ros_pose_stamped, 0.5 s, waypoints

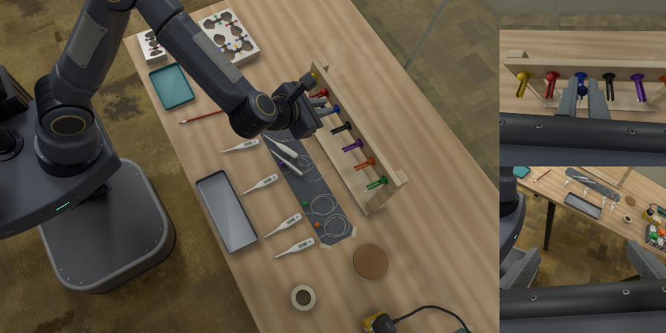R 384 -88 412, -4 82 -57, 87 31 38, 110. L 350 694 273, -1 82 -58, 99 -6 -10, 12. Camera 658 333 1025, -33 19 -93, 50 87 0
right_pose: {position: {x: 0.3837, y: -0.0885, z: 0.4116}, orientation: {x: -0.441, y: -0.770, z: -0.388, w: 0.251}}
right_gripper: {position: 0.1100}
left_pose: {position: {x: 0.3501, y: 0.6944, z: 0.2725}, orientation: {x: -0.661, y: -0.592, z: -0.302, w: 0.348}}
left_gripper: {position: 0.0123}

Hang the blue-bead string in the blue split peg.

right_pose: {position: {x: 0.3837, y: -0.0885, z: 0.4116}, orientation: {x: -0.441, y: -0.770, z: -0.388, w: 0.250}}
left_pose: {position: {x: 0.3503, y: 0.7174, z: 0.2639}, orientation: {x: -0.661, y: -0.592, z: -0.302, w: 0.348}}
left_gripper: {position: 0.0003}
